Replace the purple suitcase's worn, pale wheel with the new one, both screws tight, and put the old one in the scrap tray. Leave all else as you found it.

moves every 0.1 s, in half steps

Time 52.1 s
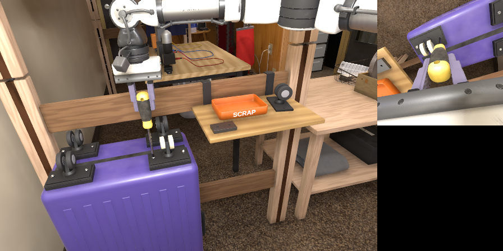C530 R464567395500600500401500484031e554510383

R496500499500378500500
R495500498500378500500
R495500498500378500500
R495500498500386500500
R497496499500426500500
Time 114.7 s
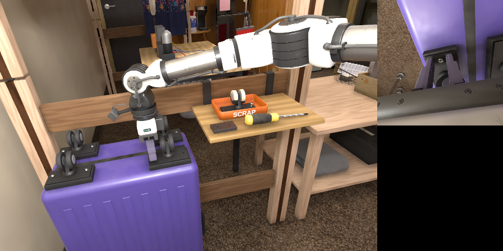C530 R464604394501600498480502598024e551528381

R509400507504510501500
R524398513503526501500
R548420528500556500500
R576446541500586500500
R594466550500606500500
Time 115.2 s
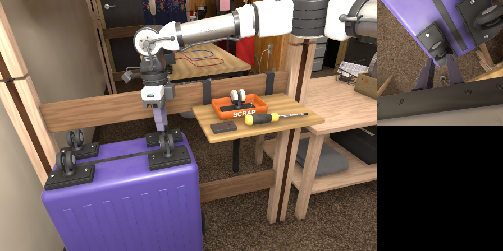C530 R476582400500600500525500597024e563515389

R600470554500614500500
R601472553499618498500
R602472555499618498500
R601474553499618498500e595474522
R601474553499618498500
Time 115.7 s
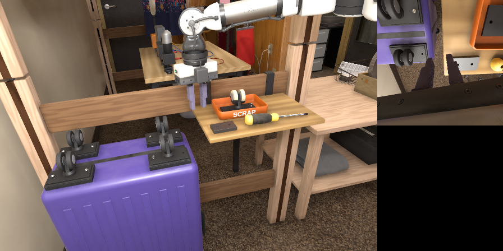C530 R502575413500600499596501528024e588507397

R601474553501618497500
R602472555501618497500
R602472555502618499500
R602472555500618500500
R601474553500618500500
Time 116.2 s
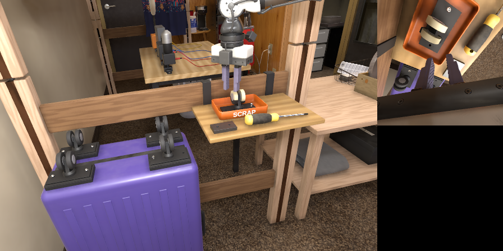C530 R528568427499600500573501432024e611498397

R596478551499614498500
R581496544499594498500
R558514533499568498500
R534524518499540498500
R515524507500518500500
